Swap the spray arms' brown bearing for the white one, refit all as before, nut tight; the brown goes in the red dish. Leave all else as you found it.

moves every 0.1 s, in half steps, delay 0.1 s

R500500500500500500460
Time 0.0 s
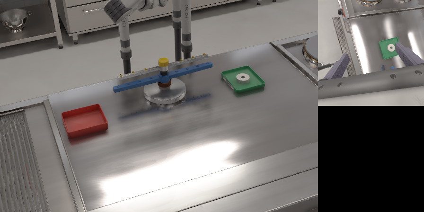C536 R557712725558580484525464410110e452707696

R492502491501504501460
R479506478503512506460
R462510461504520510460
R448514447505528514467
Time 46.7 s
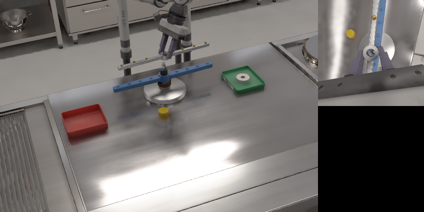C536 R497737656468590471433500574035e435689714

R578530422500462500500
R576548423500460500500
R573560426499460499500
R570568429499462499500
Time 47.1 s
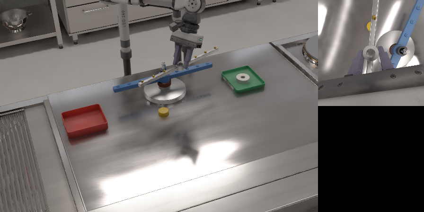C536 R512743641476590464416499554035e446693704

R570570432499462499500
R570570432499460499500
R569572433499460499500
R557580441500462500500
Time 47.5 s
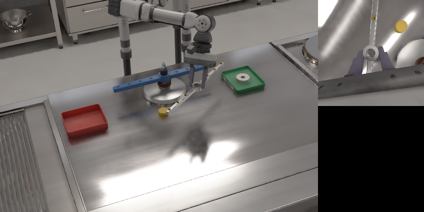C536 R526757626487590459404500529035e455703696

R547586454500464500500
R527576474499474499500
R511560489499486499500
R501540499
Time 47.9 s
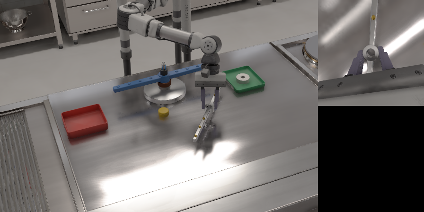C536 R536774617497590457400500506034e462714691

R500524500
R501510501
hold
hold
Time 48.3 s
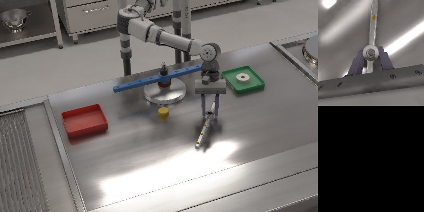C536 R536779616498590456400500504034e462717690

R499506501500500500516
hold
hold
hold
R500496500
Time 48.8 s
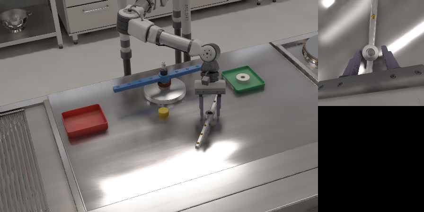C536 R536780616498590456400500504050e461718691

R499478501
R496456504501502501497
R481438518500508500500
R467430535500512500500
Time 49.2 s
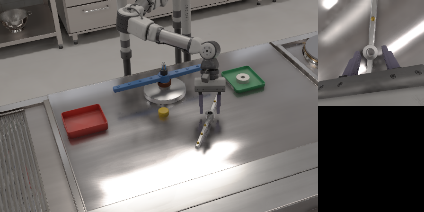C536 R536776617498590457400500504050e461716691

R451432550500516500500
R444432557501518501500
R440432561501518501500
R440432561500518500500e446462539
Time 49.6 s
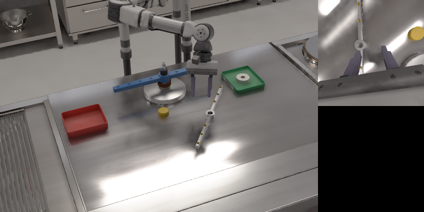C536 R527761626494590457401500515047e452706696

R438434563500520500500
R437438564503520500500
R432448568501518501500
R428462572501518501500
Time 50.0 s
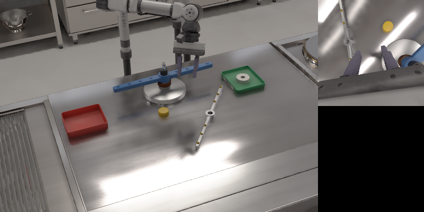C536 R514747639488590458404500528047e441698705

R427478574500518500500
R431490570501518499500
R445500556503514500500
R463502539501508501500
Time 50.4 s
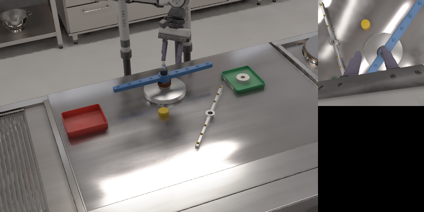C536 R499742654483590459408500540047e429693717

R480502519501504501500
hold
hold
hold
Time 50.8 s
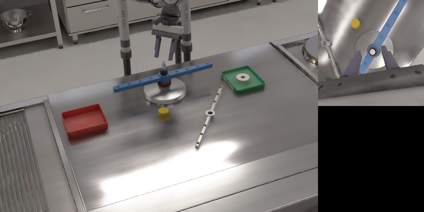C536 R494742659481590461410500543047e425693722

R500520500
R499538499
R499554499
R500558500
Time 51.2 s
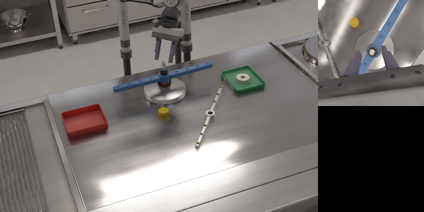C536 R494746659481590461410499543047e424694721

R501552501
R500538500
R500520500499500499500
hold
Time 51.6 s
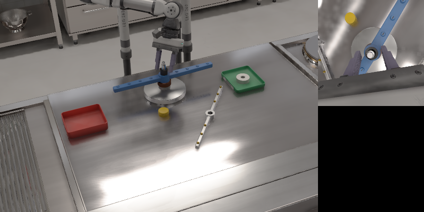C536 R494756659481590461410499543047e424699720

hold
R500500500500500500468
R500500500
hold
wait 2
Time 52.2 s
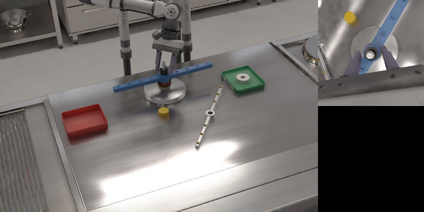C536 R494757659481590461410500543047e423699720

hold
hold
hold
hold
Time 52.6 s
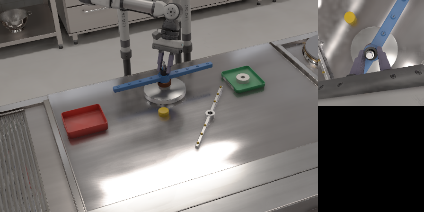C536 R494757659481590461410500543028e423699720

hold
R501474499
R501448499
R501422499500500500500
R499412496
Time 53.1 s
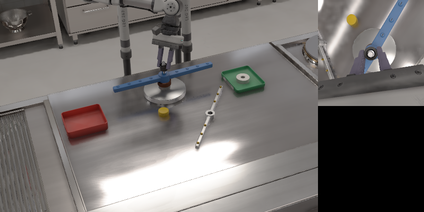C536 R494750659481590461410500543028e424697721

R493426479
R484452460e507494496
R474486433
R466512410
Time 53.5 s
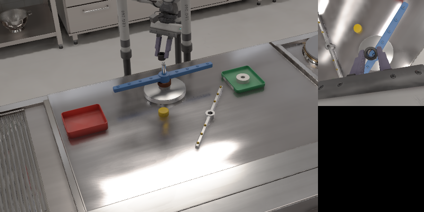C536 R492737653481590461410500543028e425692722

R463536402
R463554405
R467570412
R467578417
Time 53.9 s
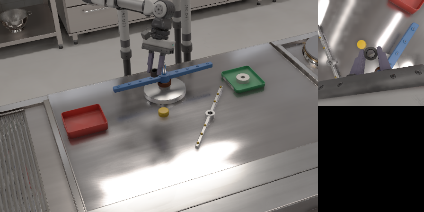C536 R484745634481590462410499544028e427698716

R470580420
R469582422
R476590432
R481594446
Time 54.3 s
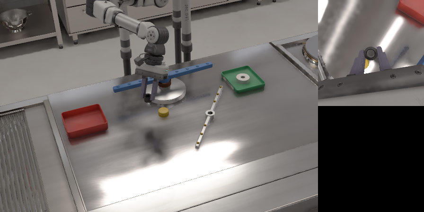C536 R478762617481590462410500544028e430708710

R489582469
R496564487
R499542499
R500526500
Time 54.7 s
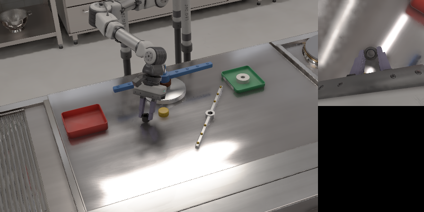C536 R476778611481590461410500543028e432717706

hold
R501506501
hold
hold
R501506501501500499516
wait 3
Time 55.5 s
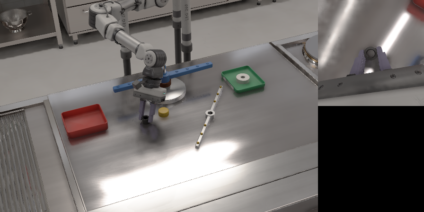C536 R476779611481590461410500543028e432718706

hold
R501500499500500500500
R500486500
R500462503500502500500
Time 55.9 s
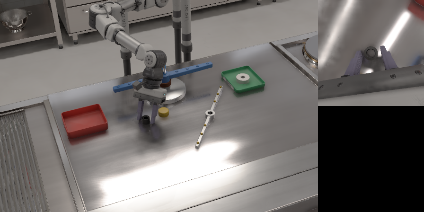C536 R476780612481590461410500543044e432719706

R505440514500508500518
R514426534500514500500
R522420554500518500500
R524418568500520500500
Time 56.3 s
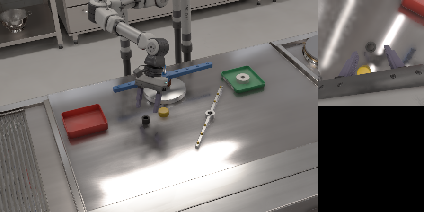C536 R478767616479590462413500549062e432713707

R527418574500522500500
R529420575501522501500
R531426581503522500500
R534436590503522500500
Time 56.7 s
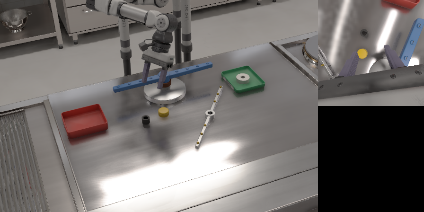C536 R484750632473590466422500562062e431701711

R535454597501524499500
R538476600500522500500
R534492590501520501500e503484506
R526500570503514500500
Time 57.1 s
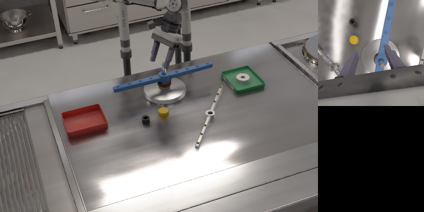C536 R491742652468590470432500573062e432693715

R516504543501508499500
R507502518501504499500
hold
hold
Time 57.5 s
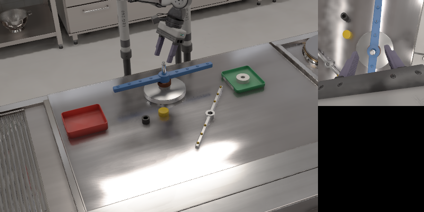C536 R494742659467590473436500577062e432692715

hold
R501518501
R501538501
R501558501
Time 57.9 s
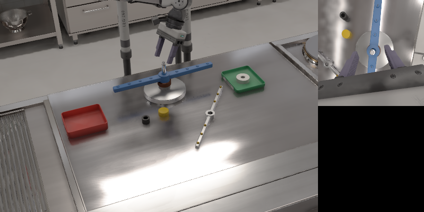C536 R494744659467591473436500577062e432692715

R500568500
R500568500
R500560500
R500548500
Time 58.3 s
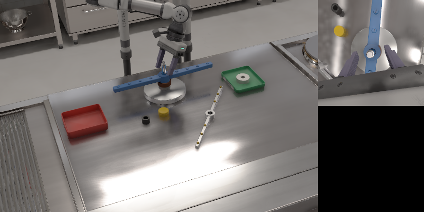C536 R494758659467591473436500577062e431698712

R500536503
R500518500
R500506500
hold
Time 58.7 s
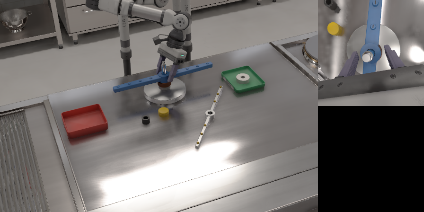C536 R494764659467591473436500577062e431701711

R500500500500500500468
hold
hold
hold
hold
